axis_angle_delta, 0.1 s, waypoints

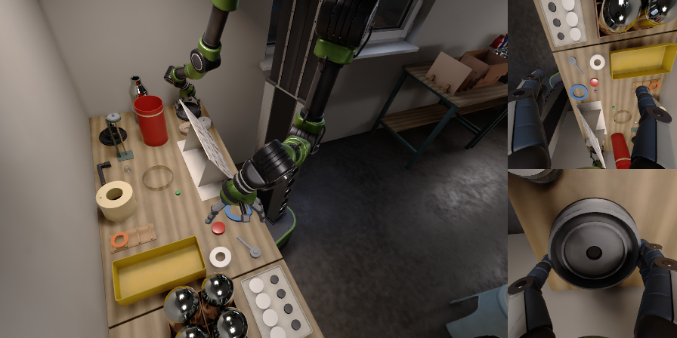R 32 -601 37, 0 0 -100, 95 -32 1, 117, tips 0 -65 146, 12 69 147, -12 69 147. L 473 296 389, 0 0 -100, 83 -56 0, 126, tips 0 75 145, 12 -74 147, -12 -74 147. Base. Camera 766 570 1041, -52 -42 -74, -72 69 11

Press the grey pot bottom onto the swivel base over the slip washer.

right position: 0.0 0.1 -1.1; rotation: 0.93 0.37 -0.02 0.4; gripper: 10.2; thumb: 0.0 4.3 0.1; index: 0.0 -3.6 0.4; middle: 0.0 -3.7 0.4
left position: 0.0 -0.1 0.1; rotation: 0.38 0.69 -0.62 0.3
base: 0.0 0.0 0.0
